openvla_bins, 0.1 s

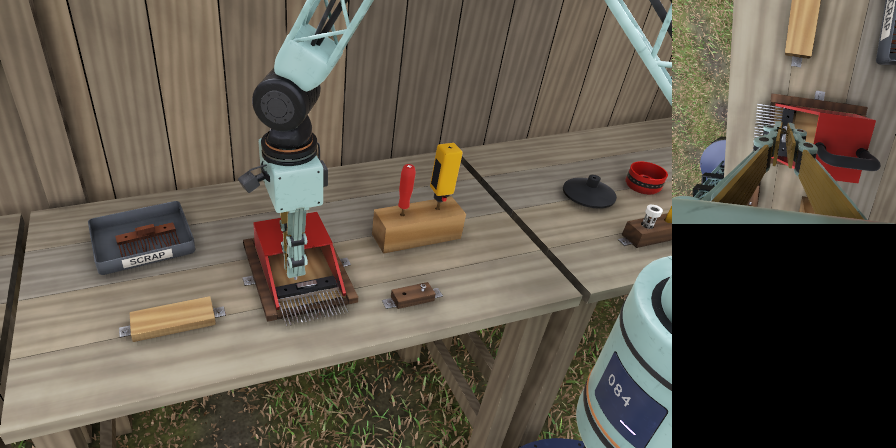R -78 72 1083, -1 79 61, -31 -59 75, 10. Base. Camera 825, 3 -79 -61

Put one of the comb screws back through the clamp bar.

125 132 131 128 128 128 0 128 128 128
